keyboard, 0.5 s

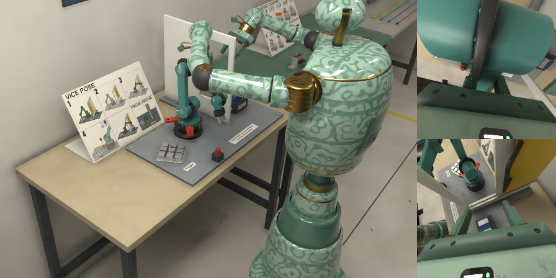R 124 876 1950, -55 71 -43, -63 -2 78, 70. L 3 882 1689, 4 100 -3, 53 0 85, 30. Base. Camera 2013, 2 57 82, 100 -4 0

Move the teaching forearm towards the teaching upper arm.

R> d43 f5 s8 i2 q10 l3 L> a4 f13 w25 i2 q29 j9 x30
